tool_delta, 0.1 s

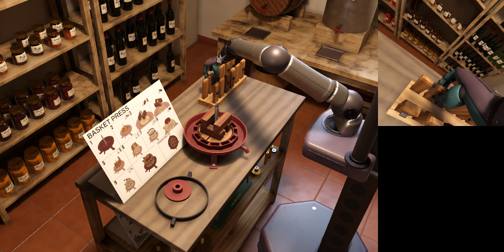R 107 1009 1539, 0 100 0, -82 0 57, 9, tips 15 35 124, 24 59 125, 6 59 125, -10 41 57, -22 41 52. Base. Camera 1119, 0 65 76, 100 0 0

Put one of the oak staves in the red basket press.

R500499500500500500491t502517494i498491496m499491496r500501499l500501499 B500500500
